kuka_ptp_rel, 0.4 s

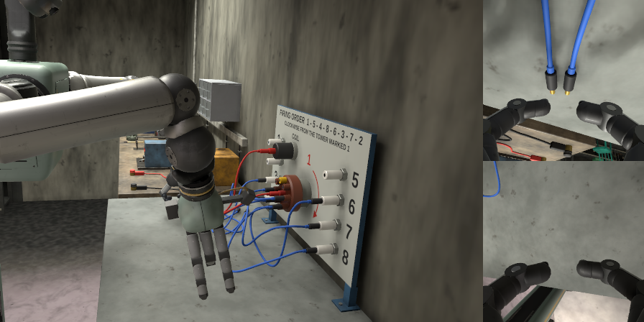R joints 98 91 -87 112 -81 18 -154, 440 -430 257, 21 34 -92, 1 -94 -35, 24, tips 0 -21 129, 23 103 129, 0 20 131, -23 103 129. L joints 94 51 -123 93 -78 -13 157, 477 461 52, -8 38 -92, -92 -38 -8, 24, tips 0 22 129, 23 -102 129, 0 -20 131, -23 -101 130. Torso joints 821. Base. Camera 297 -1124 602, 27 93 -23, 96 -26 6

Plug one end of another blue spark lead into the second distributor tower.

R: PTP_REL {A1 0.01, A2 0.03, A3 0.02, A4 0.06, A5 -0.01, A6 0.00, A7 0.03}
R: GRIP(24.1)
L: PTP_REL {A1 -2.77, A2 1.69, A3 -0.18, A4 -0.71, A5 4.29, A6 -1.49, A7 -2.67}
L: GRIP(23.6)
